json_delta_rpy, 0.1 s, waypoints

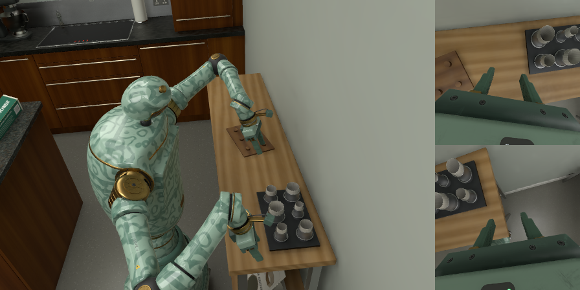R 458 -298 160, 36 6 -93, 15 -99 0, 55. L 466 184 167, 36 -7 -93, -17 -98 0, 55. Base. Camera 453 -898 1028, -12 78 -62, 99 10 -6

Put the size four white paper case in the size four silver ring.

{"right": {"position": {"x": -0.1, "y": 0.0, "z": 0.7}, "rotation": {"roll": -0.1, "pitch": 0.0, "yaw": 0.0}}, "left": {"position": {"x": -8.8, "y": 17.6, "z": -5.0}, "rotation": {"roll": 0.3, "pitch": 1.0, "yaw": 1.9}}, "base": {"forward": 0.2, "left": -0.6, "turn_left": -0.1}}
